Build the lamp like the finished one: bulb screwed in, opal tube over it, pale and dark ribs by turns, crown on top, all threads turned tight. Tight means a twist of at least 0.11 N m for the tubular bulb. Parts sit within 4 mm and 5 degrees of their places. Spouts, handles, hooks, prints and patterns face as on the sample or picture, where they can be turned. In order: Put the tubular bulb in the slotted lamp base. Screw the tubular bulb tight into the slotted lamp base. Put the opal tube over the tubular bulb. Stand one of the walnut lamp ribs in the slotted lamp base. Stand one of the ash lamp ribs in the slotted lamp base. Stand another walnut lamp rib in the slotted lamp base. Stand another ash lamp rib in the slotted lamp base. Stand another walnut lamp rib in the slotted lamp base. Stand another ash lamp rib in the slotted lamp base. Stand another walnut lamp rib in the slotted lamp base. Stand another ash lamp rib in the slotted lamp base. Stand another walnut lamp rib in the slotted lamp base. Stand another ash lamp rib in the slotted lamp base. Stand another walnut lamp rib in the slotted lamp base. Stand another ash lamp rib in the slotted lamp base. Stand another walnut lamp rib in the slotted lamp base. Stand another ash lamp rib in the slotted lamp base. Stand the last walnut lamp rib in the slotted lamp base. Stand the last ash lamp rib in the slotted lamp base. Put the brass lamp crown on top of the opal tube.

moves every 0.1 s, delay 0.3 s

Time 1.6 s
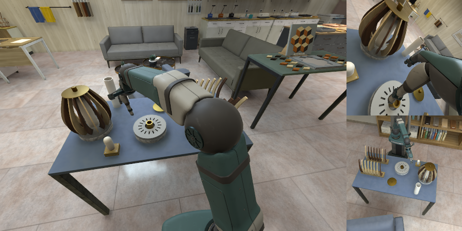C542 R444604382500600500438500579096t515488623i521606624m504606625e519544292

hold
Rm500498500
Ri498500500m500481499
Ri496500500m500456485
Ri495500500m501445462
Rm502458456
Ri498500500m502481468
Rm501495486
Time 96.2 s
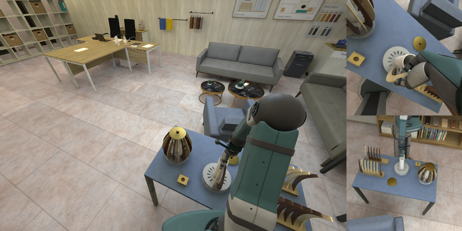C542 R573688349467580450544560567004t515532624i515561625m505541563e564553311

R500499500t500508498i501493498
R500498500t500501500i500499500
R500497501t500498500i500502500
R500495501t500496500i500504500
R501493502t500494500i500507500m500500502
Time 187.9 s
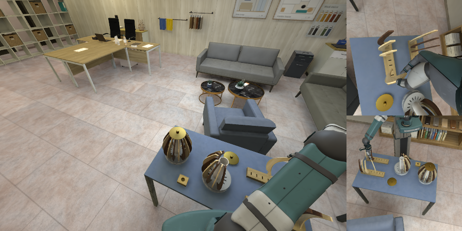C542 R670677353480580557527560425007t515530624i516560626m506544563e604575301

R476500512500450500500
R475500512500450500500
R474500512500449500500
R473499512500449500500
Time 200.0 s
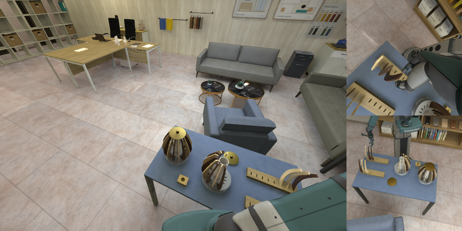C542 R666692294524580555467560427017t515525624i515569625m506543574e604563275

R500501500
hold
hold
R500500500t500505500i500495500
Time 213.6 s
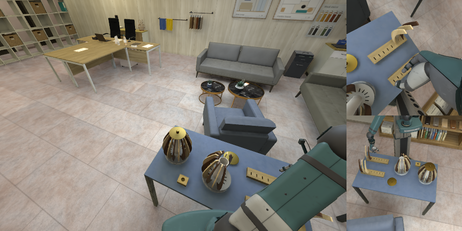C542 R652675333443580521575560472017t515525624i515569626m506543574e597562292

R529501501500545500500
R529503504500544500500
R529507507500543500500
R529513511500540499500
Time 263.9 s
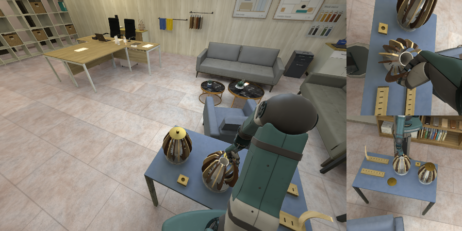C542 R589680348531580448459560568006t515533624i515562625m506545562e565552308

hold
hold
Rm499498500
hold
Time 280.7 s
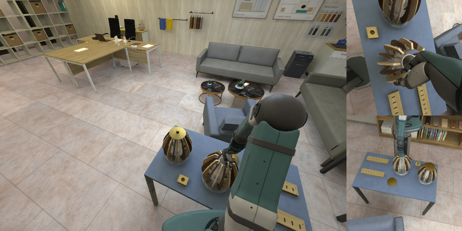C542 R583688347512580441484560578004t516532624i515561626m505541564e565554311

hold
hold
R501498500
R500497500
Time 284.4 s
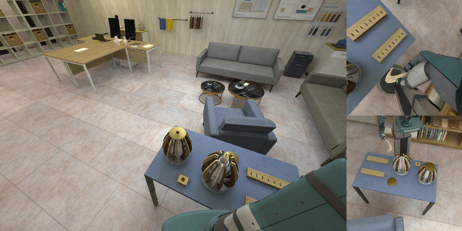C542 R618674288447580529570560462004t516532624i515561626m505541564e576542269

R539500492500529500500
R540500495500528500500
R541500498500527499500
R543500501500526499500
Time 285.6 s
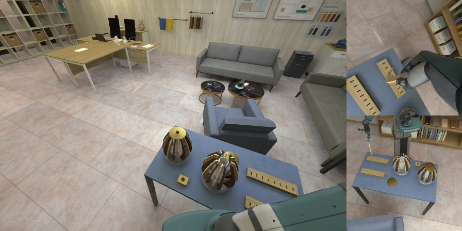C542 R672677284509580560488560421004t516532624i515561626m505541564e601558269

R510520502500505499500
R504514500
R501508500
hold
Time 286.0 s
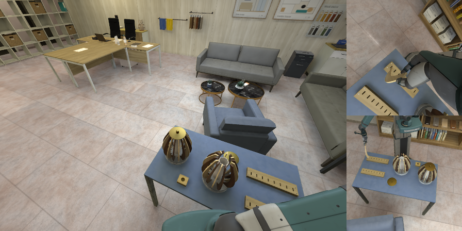C542 R684687286520580557473560425004t516532624i515561626m505541564e611570271

R499502500
hold
hold
hold
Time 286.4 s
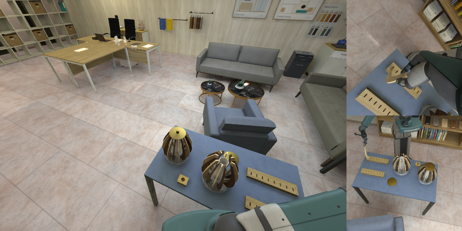C542 R685691286522580556472560425004t516532625i516561626m505541564e613572271

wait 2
R499502500500501500500
R498502499
R498503498500502501500
R498503497500502501500
R498503497500502500500
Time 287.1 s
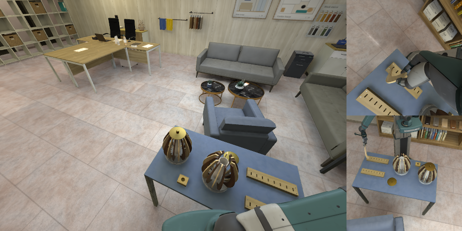C542 R685691286523580556471560426004t516532625i516561625m505541564e613572271

R497503498500502500500
R497503498500502501500
R498503498500502501500
R498504498
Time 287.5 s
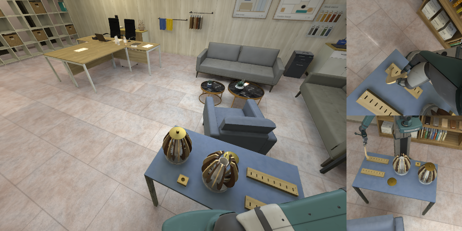C542 R685691285524580555469561427004t516531625i516561625m505541564e613572271

R498504499500501500500
R498504499
R499504500
R501500500500500500500
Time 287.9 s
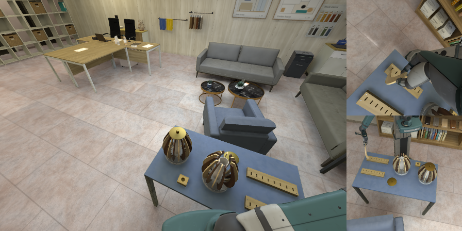C542 R684691284525580555467560427004t516531625i516560625m505541564e613572270

R500500500
hold
hold
hold
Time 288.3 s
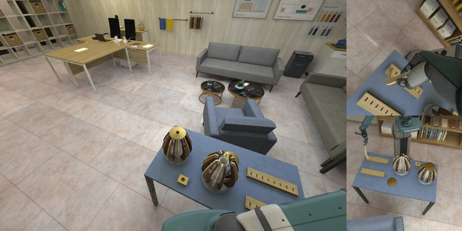C542 R684691283526580555467561428004t516531625i516560625m505541564e613571270

hold
R499500501500499501500
R499499500
R500497500
R500496500
R500496500
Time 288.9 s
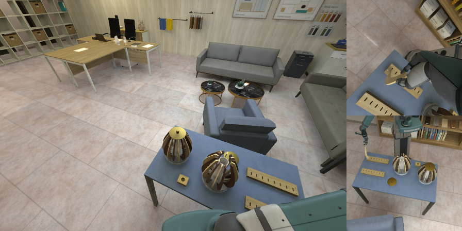C542 R684691283525580555467560427004t516531625i516560625m505541564e613571270

R499497500
hold
hold
hold
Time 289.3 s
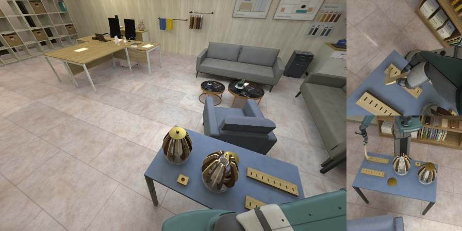C542 R684690283525580555467560427004t516531625i516561625m505541564e612571270

hold
hold
hold
hold
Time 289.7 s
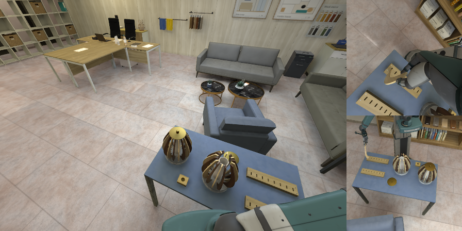C542 R684690283525580555467560427004t516531625i516561625m505541564e612570270

R499501499500501500500
R499501498
R499501498500501500500
R499501498500501500500
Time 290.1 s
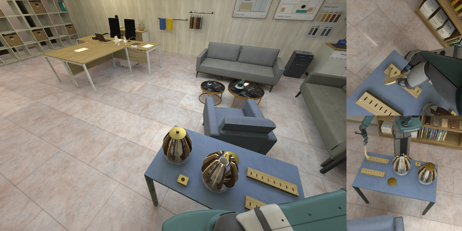C542 R684690283525580555467560427004t516531625i516561625m505541564e612570270

R499501497
R499501497500501500500
R498501498
R498502499500501500500
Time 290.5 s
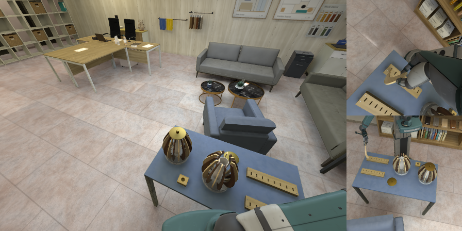C542 R683690282526580554466560428004t516531625i516561625m505541564e612570269

R499502499
R500502499
R499502498
R499501497
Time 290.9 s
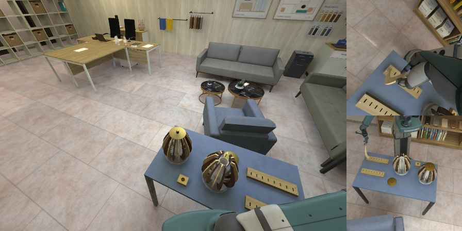C542 R683691282526580554465560428004t516531625i516561625m505541564e612570269

R498501497
R499502498
R500503499
R501504501
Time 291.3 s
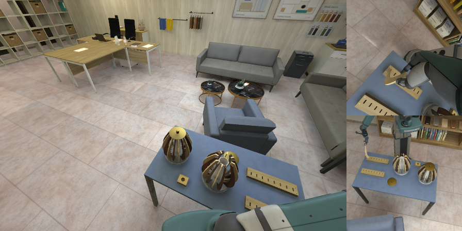C542 R682691281526580554465560428004t516531625i516561625m505541564e612571269

R500500500
hold
hold
hold
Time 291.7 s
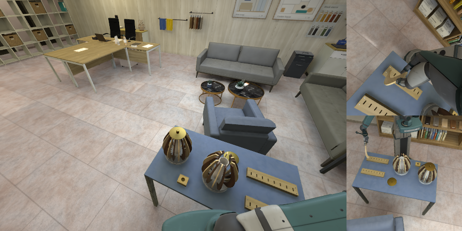C542 R683692280527580554465560428004t516531625i516560625m505541564e613571268

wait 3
R500502501
R500504501
R501504503
R502504505
R500502500
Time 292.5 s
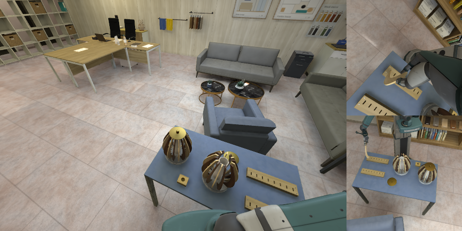C542 R682692280526580554465560428004t516531625i516560625m505541564e612571268

hold
R499502498
hold
hold
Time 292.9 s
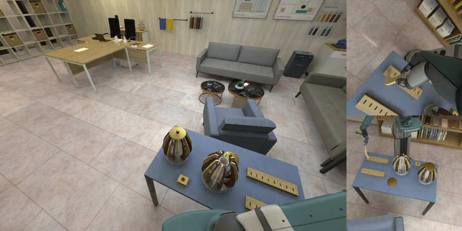C542 R683692280527580554465560428004t516531625i516560625m505541564e613571269

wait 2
R500501501
R500499501
R500497501
R500497501
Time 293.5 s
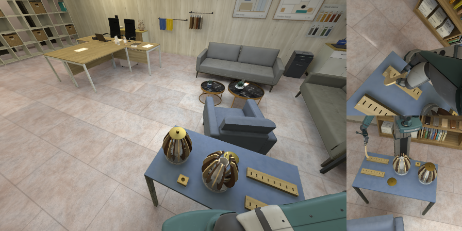C542 R682692280527580554465560428004t516531625i516560625m505541564e612571268

R500497500
hold
hold
hold
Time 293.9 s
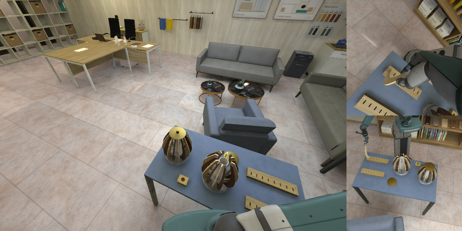C542 R682691280526580554465560428004t516531625i516560625m505541564e612570268

hold
hold
hold
hold
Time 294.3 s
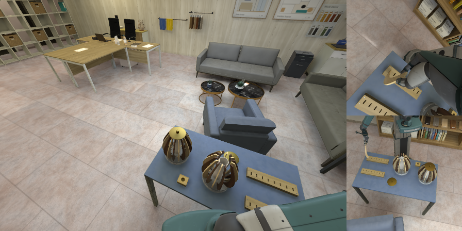C542 R682691280526580554465560428004t516531625i516560625m505541564e612570268

hold
hold
hold
R500501500500499500500
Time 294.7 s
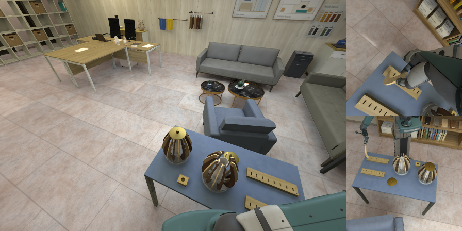C542 R682691280526580554465560428004t516531625i516560625m505541564e612570268

hold
hold
hold
R499500500
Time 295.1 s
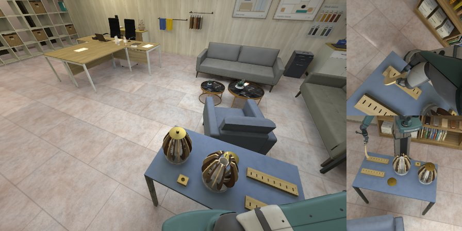C542 R682691280526580554465560428004t516531625i516560625m505541564e612570268

R499502500
hold
R499502498
R499501497
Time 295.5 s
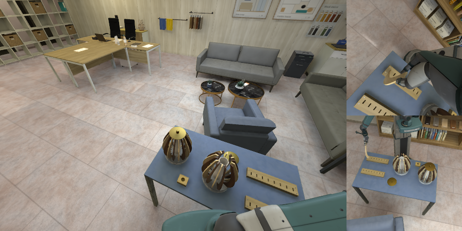C542 R682691280526580554465560428004t516531625i516560625m505541564e612570268

R498501497
R499502498
R500504499
R501504501
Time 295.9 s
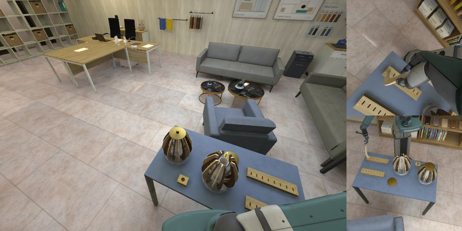C542 R682692279526580554465560428004t516531625i516560625m505541564e612570268

R500500500
hold
hold
hold
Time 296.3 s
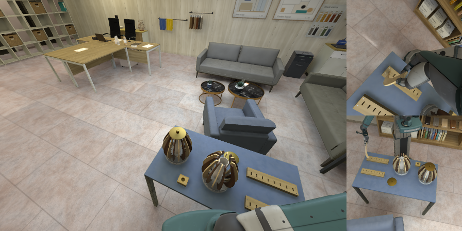C542 R682692279526580554466560428004t516531625i516560625m505541564e613571268

hold
hold
hold
R500502501
R500504501
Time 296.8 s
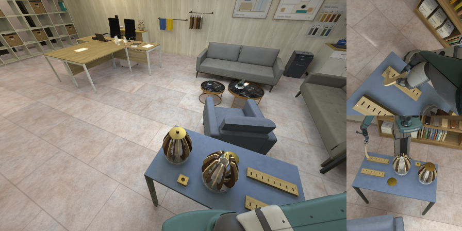C542 R682692279526580554465560428004t516531625i516560625m505541564e612570268

R501504503
R502504505
R500500500
hold
hold
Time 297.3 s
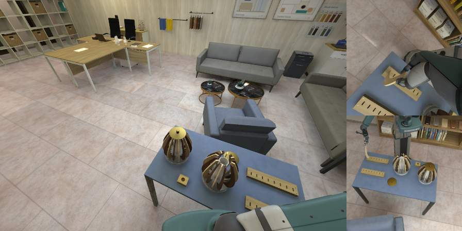C542 R682692279526580554466560428004t516531625i516560625m505541564e613571268

hold
hold
hold
R500500500
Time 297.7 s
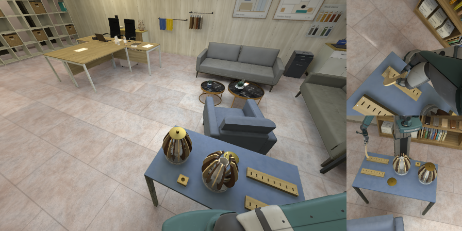C542 R682692279526580554465560428004t516531625i516560625m505541564e612570268

R500499500
R500497500
R501496500
R500496500
R500497500
hold
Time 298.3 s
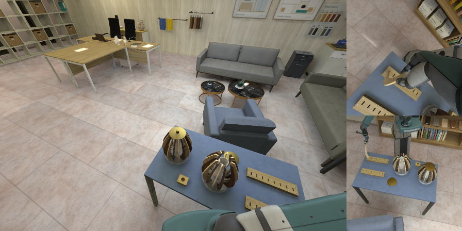C542 R681691279526580554465560428004t516531625i516560625m505541564e612570268

R500499500
hold
hold
hold
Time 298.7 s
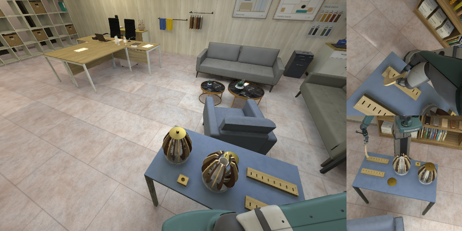C542 R682691279526580554465560428004t516531625i516560625m505541564e611569268

hold
hold
hold
hold
